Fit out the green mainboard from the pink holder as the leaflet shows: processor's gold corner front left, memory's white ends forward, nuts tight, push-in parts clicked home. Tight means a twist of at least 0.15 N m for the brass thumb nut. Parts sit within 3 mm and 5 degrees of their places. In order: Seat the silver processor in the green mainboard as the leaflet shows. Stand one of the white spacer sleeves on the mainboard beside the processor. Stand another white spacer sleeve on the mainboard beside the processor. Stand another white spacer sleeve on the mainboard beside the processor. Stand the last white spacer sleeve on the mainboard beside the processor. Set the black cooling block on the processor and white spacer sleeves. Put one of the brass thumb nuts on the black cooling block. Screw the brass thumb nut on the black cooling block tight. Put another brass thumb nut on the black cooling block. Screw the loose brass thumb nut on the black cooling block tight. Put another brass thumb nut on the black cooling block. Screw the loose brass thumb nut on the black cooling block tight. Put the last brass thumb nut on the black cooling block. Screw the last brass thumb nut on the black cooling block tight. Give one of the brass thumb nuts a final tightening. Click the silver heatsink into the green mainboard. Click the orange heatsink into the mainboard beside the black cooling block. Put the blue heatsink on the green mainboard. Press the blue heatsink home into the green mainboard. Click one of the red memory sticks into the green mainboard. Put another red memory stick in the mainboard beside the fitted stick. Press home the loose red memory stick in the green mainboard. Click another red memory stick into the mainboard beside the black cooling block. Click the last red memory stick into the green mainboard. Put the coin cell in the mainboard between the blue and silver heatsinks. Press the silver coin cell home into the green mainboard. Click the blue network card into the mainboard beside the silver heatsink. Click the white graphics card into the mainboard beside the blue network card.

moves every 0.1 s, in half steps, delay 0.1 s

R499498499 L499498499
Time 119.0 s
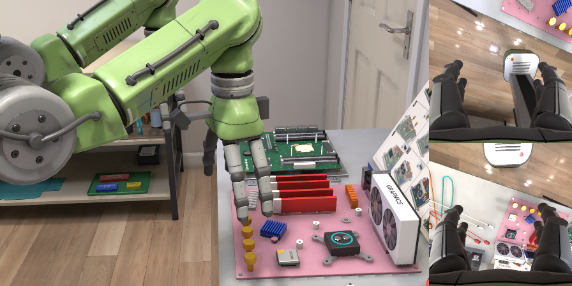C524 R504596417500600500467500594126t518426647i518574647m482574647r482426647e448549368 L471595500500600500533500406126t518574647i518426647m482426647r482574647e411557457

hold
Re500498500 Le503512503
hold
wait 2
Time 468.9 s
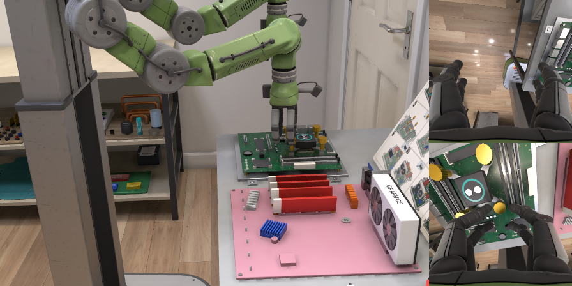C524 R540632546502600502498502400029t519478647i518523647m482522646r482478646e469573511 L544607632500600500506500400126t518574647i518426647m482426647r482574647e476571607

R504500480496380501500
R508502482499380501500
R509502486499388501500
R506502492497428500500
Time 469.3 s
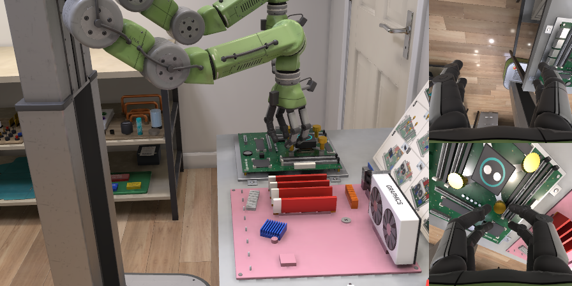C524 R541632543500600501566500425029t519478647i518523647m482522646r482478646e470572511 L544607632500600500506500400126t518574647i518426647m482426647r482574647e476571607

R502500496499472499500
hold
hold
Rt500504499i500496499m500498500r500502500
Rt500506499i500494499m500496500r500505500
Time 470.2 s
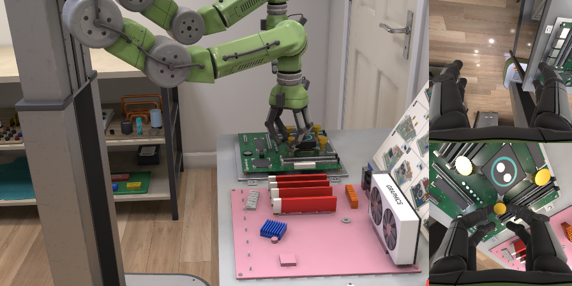C524 R541632542501600500581499441019t518482647i518517647m482517646r482484646e470571511 L544607632500600500506500400126t518574647i518426647m482426647r482574647e476571607

R499500499500504500500t500517492i500476488m500477489r500522489
R496498501500524500500t500516493i500478489m500482491r500518491
R493498504503550500500t500517493i500477490m500488495r500512495
R491498508503580500500i500478491m500489496r500511496
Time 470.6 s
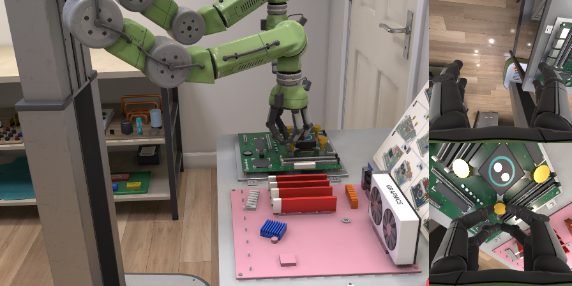C524 R541632542500600500574500432016t518483646i518515645m482506641r482494641e470571511 L544607632500600500506500400126t518574647i518426647m482426647r482574647e476571607

R490498512503604500500m500490496r500510496
R492498515501616499500t500515494i500480492m500491496r500509496
R495498515503620497500t500514495i500482493m500493497r500507497
R499498517504620499500t500512496i500484494m500495498r500505498
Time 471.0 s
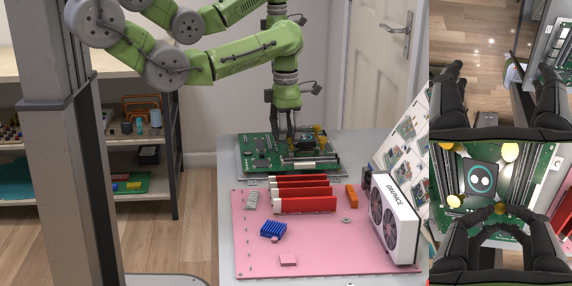C524 R540632545501600501509501400016t518484646i518516646m482506642r482494642e469573511 L544607632500600500506500400126t518574647i518426647m482426647r482574647e476571607

R504500516504620499500t500511496i500485494m500496498r500504498
R508500514503620500500t500510496i500487495m500498499r500502499
R511500512503620500500t500508497i500489496m500500499r500500499
R514498509504620499500t500507497i500491497m500501500r500499500
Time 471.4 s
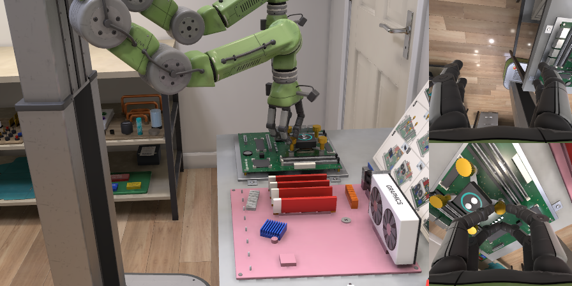C524 R541632549503600501431503428017t518483646i518516646m482507643r482493643e470575513 L544607632500600500506500400126t518574647i518426647m482426647r482574647e476571607

R514498506503620497500t501507498m500501501r500499501
R515498502501620499500t501508497i500490496r500501500
R517498498503620500500i500488496m500498499r500502499
R516498494504620499500i500489496m500498499r500501499
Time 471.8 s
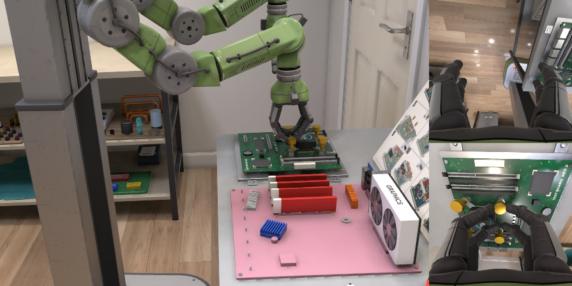C524 R544632550504600500400504505017t518483647i518516646m482508643r482493643e473576515 L544607632500600500506500400126t518574647i518426647m482426647r482574647e476571607

R515498489503620497500t500507497i500490497m500499500
R513498488503620497500i500491497m500501500r500499500
R511498485503620500500
R508498482503620500500i500490497m500500499
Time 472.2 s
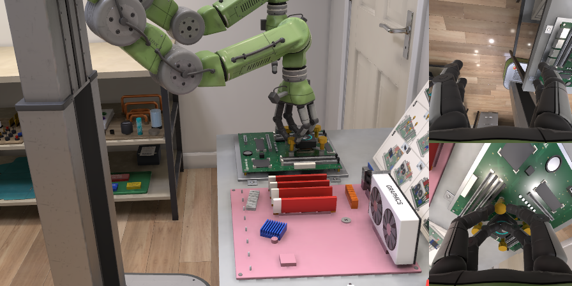C524 R548632549504600498439504579017t518483646i518517646m482508643r482492643e476576515 L544607632500600500506500400126t518574647i518426647m482426647r482574647e476571607

R504498480504620499500t500508497i500488496m500498499r500502500
R500498479503618497500t500509496i500486495m500496499r500504499
R495498480501620499500t500510497m500496499
R491498481503620500500
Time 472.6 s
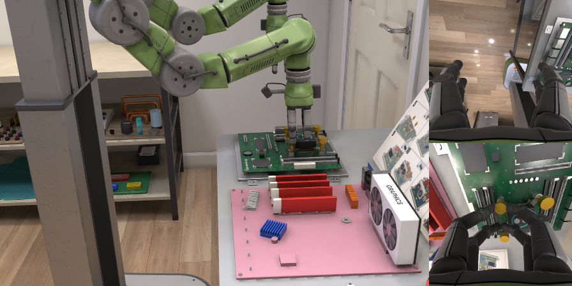C524 R548632544503600497530502595017t518484646i518517646m482507643r482493643e477577514 L544607632500600500506500400126t518574647i518426647m482426647r482574647e476571607

R489498483503620500500t500509497i500487495m500498499r500502499
R486500485503618500500t500507497i499489496m500499500r500501500
R484498488503620500500t500506498i499491497m500502501r500498501
R482498492504620499500t500505498i499493498m500504501r500497501
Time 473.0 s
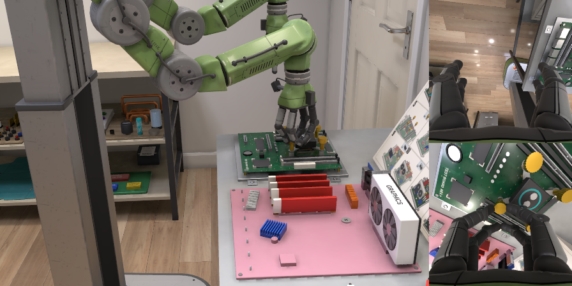C524 R546632542501600498587501549017t518484647i518517646m482507643r482493643e476579513 L544607632500600500506500400126t518574647i518426647m482426647r482574647e476571607

R482500495501612499500t500504498i499494498m500504501r500496501
R486500497501572499500i499495498m500504501
Rt500506498i499492498m500500501r500499500
R497498497500504500500t500509497i499488496m500495498r500505498
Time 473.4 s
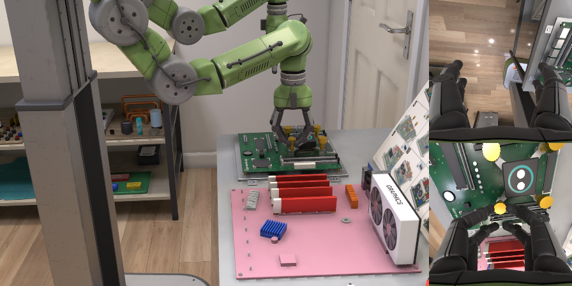C524 R544632541501600499599499488018t518483646i518517646m482511644r482489644e473580512 L544607632500600500506500400126t518574647i518426647m482426647r482574647e476571607

Rt500511496i499484494m500491496r500509496
Ri499485494r500507497
Rt500509497i499488496m500496499r500503499
Rt500503499i500496499m500500501r500500501
Rt500499500i500501500m500502501r500498501
Rt500499500i500501500m500503500r500497500
Rt500498500i500502500m500503500r500497500
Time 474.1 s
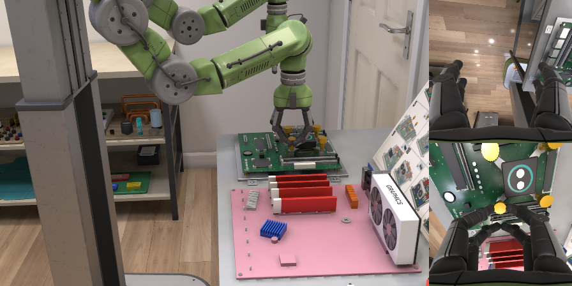C524 R544632541500600499599499488019t518483647i518517647m482507643r482493643e473580512 L544607632500600500506500400126t518574647i518426647m482426647r482574647e476571607

R499500499t500498500i500502500m500504500r500497500
Rt500496500i500504500m500507501r500493501
Rm500509502r500491502
Rm500509503r500491503
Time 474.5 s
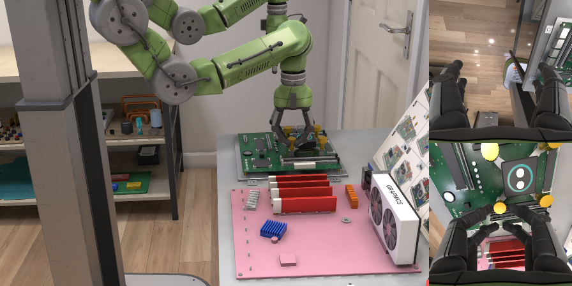C524 R544632541500600499599499488025t518480647i518520647m482512643r482488643e473580512 L544607632500600500506500400126t518574647i518426647m482426647r482574647e476571607

Rr500493502
R499498499500496500500m500504501
R501498499500478500500
R504498499500452500500
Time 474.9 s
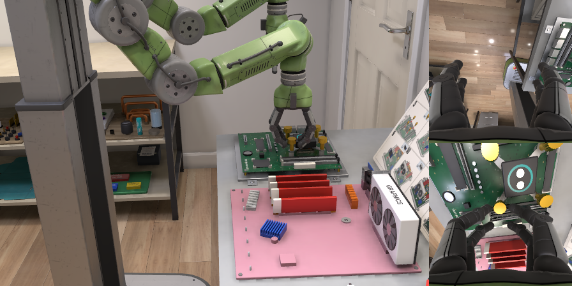C524 R544632541500600499599500489029t518478647i518522647m482521646r482479646e473580512 L544607632500600500506500400126t518574647i518426647m482426647r482574647e476571607

R510496502499418501500r500499501
R514494503497394500500
R515494508497384500500
R512496510497380500500
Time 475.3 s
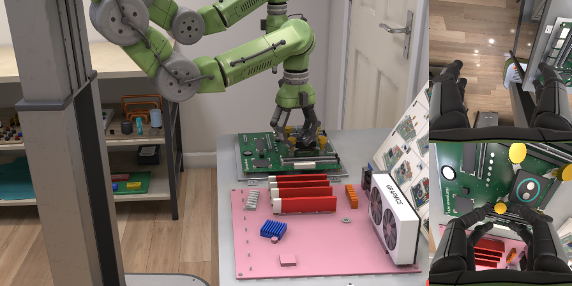C524 R546632542501600498592500540029t518477647i518522647m482522646r482478647e475579513 L544607632500600500506500400126t518574647i518426647m482426647r482574647e476571607

R509496513497380500500
R505498514497380500500
R501498516497380500500
R498498515497380500500
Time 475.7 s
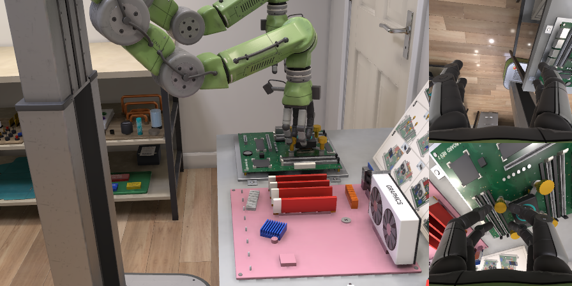C524 R548631545503600497520502598029t518477647i518522647m482522646r482477647e477577515 L544607632500600500506500400126t518574647i518426647m482426647r482574647e476571607

R494498517497382500500
R489500515496382501500
R487500512497382500500
R485500511499380501500
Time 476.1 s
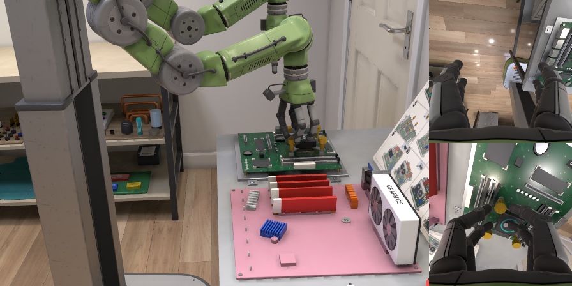C524 R548631548504600498448504585029t518477647i518522647m482522646r482477647e476576515 L544607632500600500506500400126t518574647i518426647m482426647r482574647e476571607

R484500506499380501500
R481498503497382500500
R479500498497380500500
R480498496497380500500
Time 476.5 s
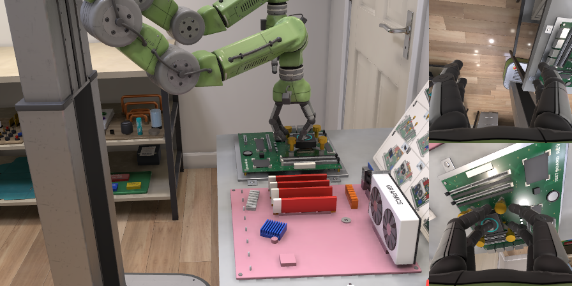C524 R545632550505600500401505517029t518477647i518522647m482522646r482477647e473576515 L544607632500600500506500400126t518574647i518426647m482426647r482574647e476571607

R482498492497380500500
R482500489497382500500e488488492 Le501502501
R486500485496380501500
R489498483497380500500
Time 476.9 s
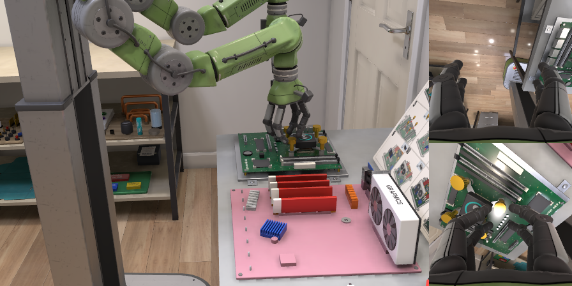C524 R541632549504600502423504437029t518477647i518522647m482522646r482477647e470575513 L544607632500600500506500400126t518574647i518426647m482426647r482574647e476571607

R491500481497380500500
R494500481497380500500
R499500482496380501500
R504500480497380500500
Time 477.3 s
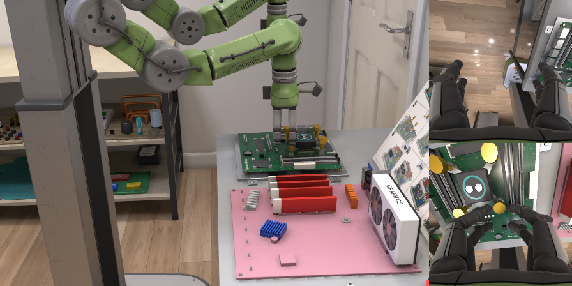C524 R540632546502600502497502400029t518477647i518522647m482522646r482477647e469573511 L544607632500600500506500400126t518574647i518426647m482426647r482574647e476571607

R508502482497380500500
R509502486497388500500
R506500492499428501500
hold
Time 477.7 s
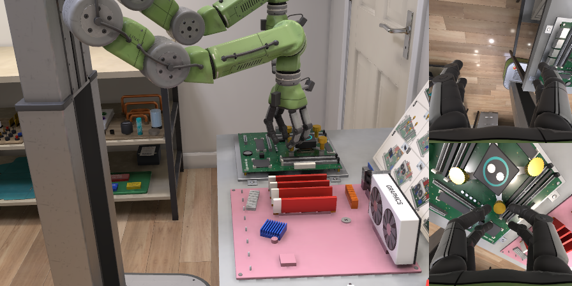C524 R541632542501600500573500431029t518477647i518522647m482522646r482477647e470570511 L544607632500600500506500400126t518574647i518426647m482426647r482574647e476571607

R499498499500496500500
hold
Rt500503500i500497500m500498501r500504500
R497500497t500505500i500495500m500496501r500506500
Rt500505500i500495500m500495500r500506500
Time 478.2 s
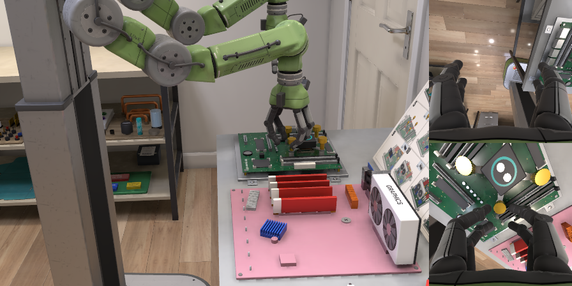C524 R542632542500600500581500441028t518478647i518522647m482522646r482478647e470570511 L544607632500600500506500400126t518574647i518426647m482426647r482574647e476571607

Rt500501499i500498499m500498499r500503499
Rt500506497i500491496m500491496r500509496
Rt500512495i500484493m500484493r500516493
R499498499500504500500t500518493i500476489m500477490r500523489
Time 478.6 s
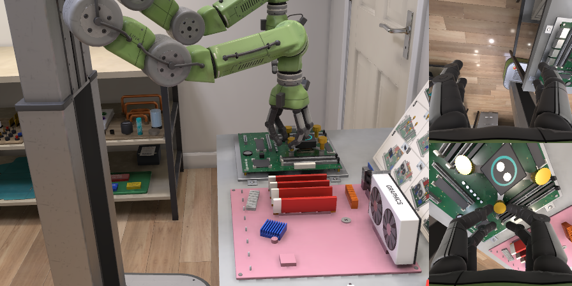C524 R541632542500600500581500441019t518482646i518517646m482516646r482485646e470570511 L544607632500600500506500400126t518574647i518426647m482426647r482574647e476571607

R496498501500524500500t500522490i500471485m500477488r500523487
R494498505501550499500t500520491i500473486m500483491r500517491
R493498510501580499500t500519492i500474488m500485493r500515493
R491498514503604497500t501518493i500476490m500487494r500513494
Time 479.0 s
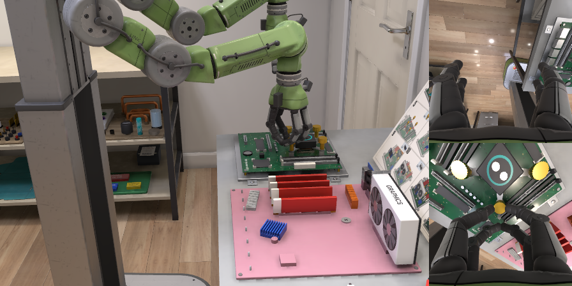C524 R541633542500600500569500428016t518483646i518515645m482506641r482495642e470571511 L544607632500600500506500400126t518574647i518426647m482426647r482574647e476571607

R492498515503618497500t501516494i500478491m500488495r500511495
R496498517504620499500t501515494i500480491m500490495r500510495
R502498517504620499500t500513495i500483493m500493497r500507497
R506498516503620500500t500512495i500486494m500495498r500505498
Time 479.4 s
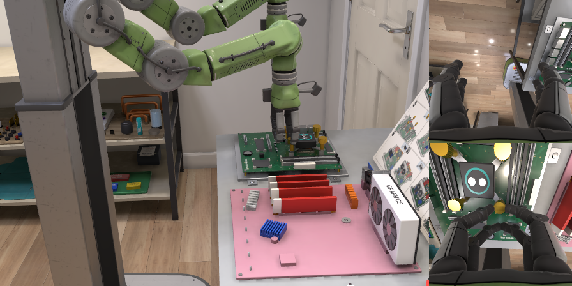C524 R539632546502600501498501400016t518483646i518515646m482506642r482495642e469573511 L544607632500600500506500400126t518574647i518426647m482426647r482574647e476571607

R509498513503620500500t500511496i500487495m500497499r500503499
R512498513504620499500t500510497i500489496m500498499r500502499
R514498509503622497500t501509497i500489496m500499499r500501499
R517498504503622497500t501508497i500490497m500499500
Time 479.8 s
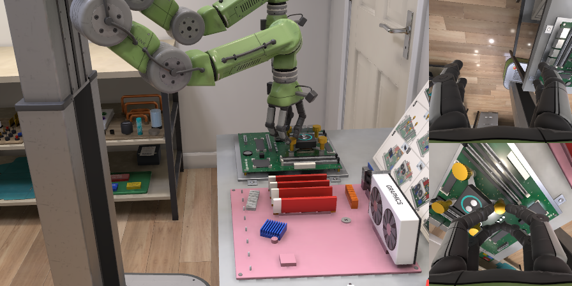C524 R541632549503600501424503436017t518483646i518516646m482507643r482494643e471574513 L544607633500600500506500400126t518574647i518426647m482426647r482574647e476571608

R517500501503620500500t501507497i500491497m500500501r500499500
R517498498504620499500m500501500
R517498492504620499500t500506498i500492498m500501500r500499501
R515498489501620499500
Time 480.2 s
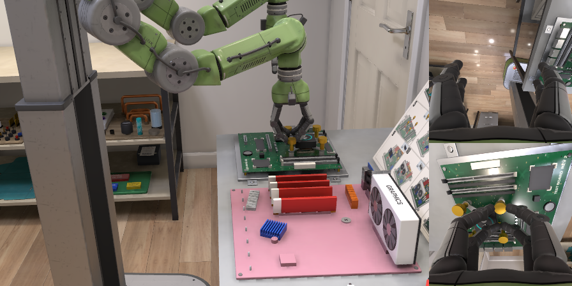C524 R545632550505600500404505527017t518483646i518517646m482508643r482493643e474575515 L544607632500600500506500400126t518574647i518426647m482426647r482574647e476571607

R513498485501620499500i500491497
R511500485503618500500
R508500482504620499500
R504500480503618497500t500504498i500492497m500501500r500499500
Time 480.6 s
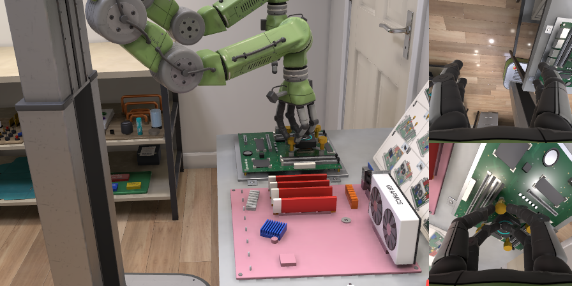C524 R548632548504600498448504585017t518484646i518517646m482508643r482492644e476575515 L544607632500600500506500400126t518574647i518426647m482426647r482574647e476571607

R500498479501620499500i500493498m500501501
R497500479503618500500
R494500481504620499500t500505498i500488496m500498499r500502499
R489498483504620499500t500506497i500487495m500496498r500504498
